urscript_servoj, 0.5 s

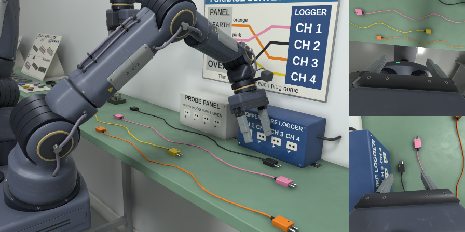R joints 3 46 5 68 -50 75 109, 589 -331 85, 0 -41 -91, -100 0 0, 76. L joints -46 23 -3 79 -13 91 45, 377 -3 293, 0 0 -100, 0 -100 0, 110. Torso joints 514. Base. Camera -158 -859 406, 62 73 -29, 76 -65 0
servoj([0.0464, 0.7958, 0.0895, 1.1914, -0.8797, 1.3077, 1.9024]) # right
rq_move(79) # right
servoj([-0.8079, 0.4084, -0.0526, 1.3844, -0.2319, 1.5941, 0.7799]) # left
rq_move(0) # left
set_torso([0.514])
set_base([0.000, 0.000, 0.0000])

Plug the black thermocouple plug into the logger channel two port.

servoj([0.0790, 0.8351, 0.0736, 1.1935, -0.8802, 1.2567, 1.9095]) # right
set_base([0.000, 0.000, -0.0002])
